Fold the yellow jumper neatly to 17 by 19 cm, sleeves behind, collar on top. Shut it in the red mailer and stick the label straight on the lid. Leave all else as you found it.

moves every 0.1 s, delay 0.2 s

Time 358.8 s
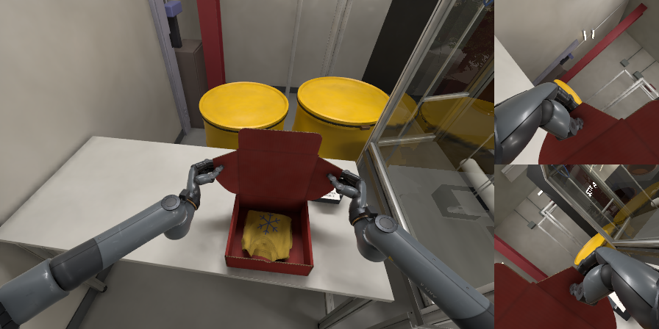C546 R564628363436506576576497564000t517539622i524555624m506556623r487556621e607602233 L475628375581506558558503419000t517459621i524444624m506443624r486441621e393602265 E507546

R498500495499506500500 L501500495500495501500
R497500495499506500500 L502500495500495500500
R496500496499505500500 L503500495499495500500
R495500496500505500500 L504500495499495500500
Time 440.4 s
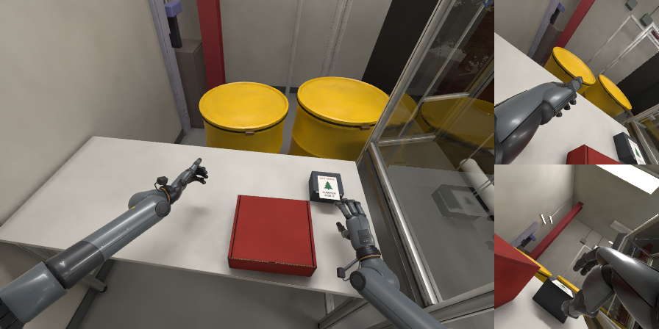C546 R578667352493555583495417555060t517509623i527583625m506587624r484586621e599610230 L464647377593530519525483405000t567405579i527419604m506415611r484422605e394604263 E507546

R499508512499502500500t500504500i500495500m500495500r500495500e494504513
R499506511500502500500t500504500m500495500r500495500e493504511
R499505510500502500500t500504500m500496500r500495500e493504509
R499503509500502500500i500499500m500499500e494503508
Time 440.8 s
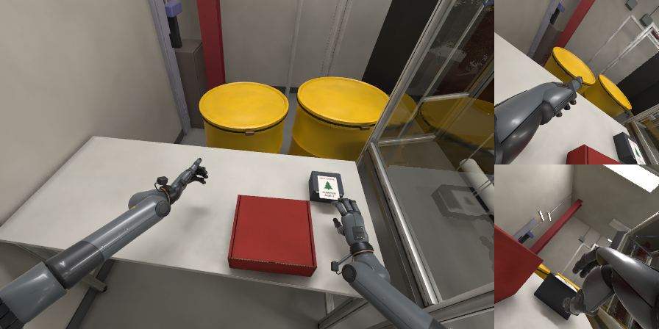C546 R577671358496555583497417555048t517514623i526577625m506580624r484581621e596612235 L464647377593530519525483405000t567405579i527419604m506415611r484422605e394604263 E507546

R499502508499502500500t500501500m500498500
R499501507t500502500i500498500m500499500
Rt500506500i500496500m500498500
R500500501t500501500i500501500m500499500
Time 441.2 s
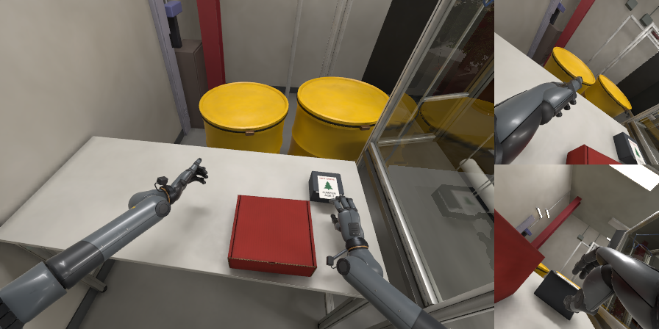C546 R577672362498556583499417556043t517517623i526576625m506577624r485577621e593614238 L464647377593530519525483405000t567405579i527419604m506415611r484422605e394604264 E507546

Rt500499500i500502500
hold
R500500500
R500500504
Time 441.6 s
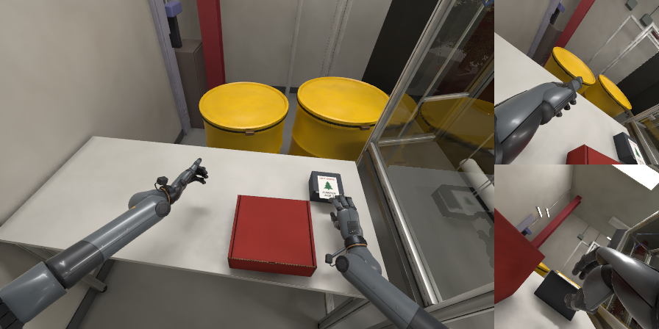C546 R577672362498556583499417556041t517518623i526576625m506576624r485577621e593614239 L464647377593530519525483405000t567405579i527419604m506415611r484422605e394604264 E507546

R500500508r500498500
R500500512t500505500i500498500m500499500
R500501514t500502500m500498500r500498500
R500501516t500502500i500499500m500499500r500498500
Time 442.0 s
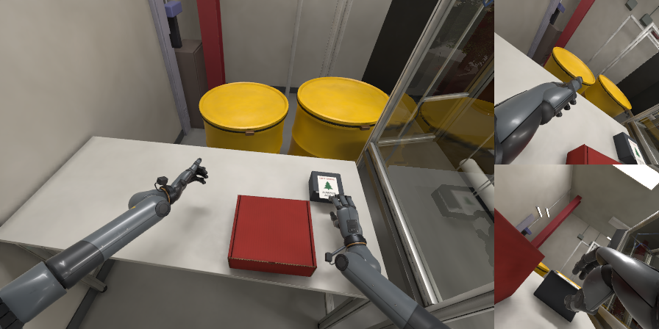C546 R577673365498556583498417556042t517517623i526576625m506576624r485576621e592614242 L464647377593530519525483405000t567405579i527419604m506415611r484422605e394604264 E507546

R500500517t500507499i500496500m500497500r500496500
R500500516500501500500t500503500i500496500m500496500
R501501513i500498500m500499500r500496500
R501500510t500507499i500495499m500497499r500496500
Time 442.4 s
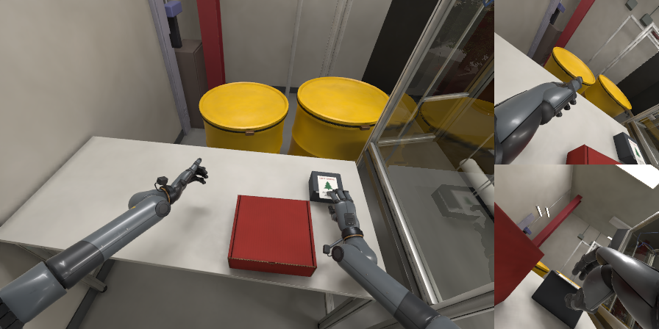C546 R577673372498556583499417556034t517523623i526573625m506574624r485572621e590614248 L464647377593530519525483405000t567405579i527419604m506415611r484422605e394604264 E507546

R500500507t500503500i500496500m500496500
R500500503
R500500501t500497501i500501501m500499501
Rt500504500i500498500r500496500
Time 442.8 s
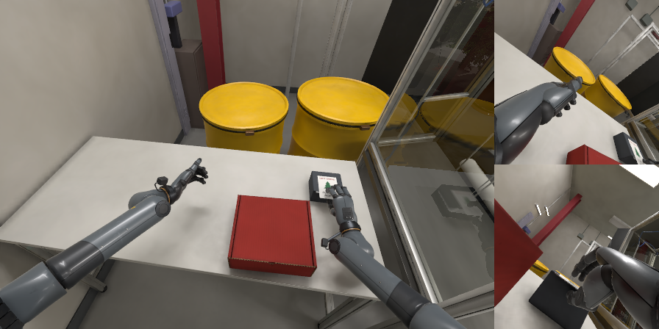C546 R577673375499556583499417556025t517527623i525568624m506570624r486568621e588614252 L464647376593530519525483405000t567405579i527419604m506415611r484422605e394604263 E507546

Rt500500501m500498500r500498500
Rt500504500i499495500m500495500r500495500
Rt500504500i500495500r500495500
Rt500505500i500495500m500495500
